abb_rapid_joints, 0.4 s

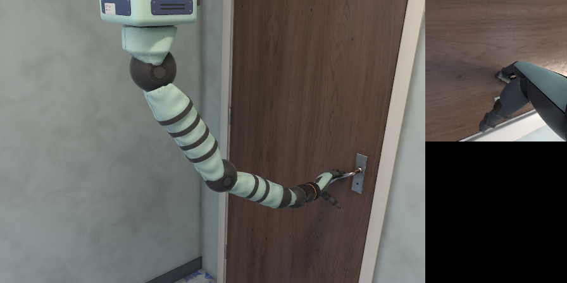R joints 16 25 46 -13 17 -46, 701 -135 928, 76 -44 -47, 65 50 58, 96, tips 15 -12 123, 26 105 125, 5 105 125, -16 107 122, -40 101 104. Torso joints 395. Base. Camera -515 -841 1614, 60 72 -35, 77 -64 1
MoveAbsJ [15.7,24.6,45.8,-13.1,17.3,-46.0], vmax, fine, tool0;
g_MoveTo 96.0;
Set_thumb [15.0,-12.2,123.0];
Set_index [25.9,104.9,124.5];
Set_middle [5.0,105.3,125.3];
Set_ring [-16.1,106.7,121.8];
Set_little [-39.6,101.3,103.5];
Set_torso [395.2];
Set_base [0.0,0.0,0.0];

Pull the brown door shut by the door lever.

MoveAbsJ [17.0,29.6,36.2,-15.9,21.3,-47.4], vmax, fine, tool0;
Set_thumb [15.0,-12.0,123.1];
Set_index [25.5,98.1,126.1];
Set_middle [5.0,108.2,125.3];
Set_ring [-16.2,106.0,121.8];
Set_little [-39.2,99.0,104.6];
Set_base [-0.1,0.0,0.0];
